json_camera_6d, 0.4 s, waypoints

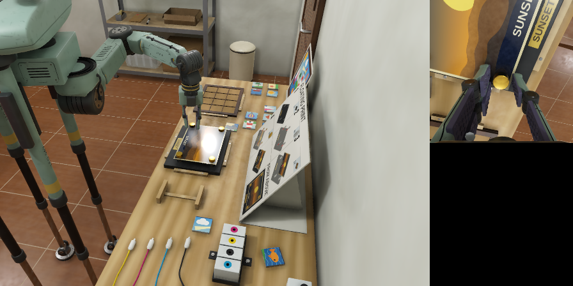R -87 -78 1224, -1 78 62, -100 4 -7, 30. Base. Camera 757, 1 -78 -62
{"arm": {"position": [-0.087, -0.078, 1.224], "rotation": [0.082, 0.623, -0.778, -0.997, 0.042, -0.072], "gripper": 0.030}, "base": [0.000, 0.000, 0.000]}

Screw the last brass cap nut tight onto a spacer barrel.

{"arm": {"position": [-0.087, -0.078, 1.223], "rotation": [0.869, 0.314, -0.383, -0.495, 0.540, -0.681], "gripper": 0.030}, "base": [0.000, 0.000, 0.000]}
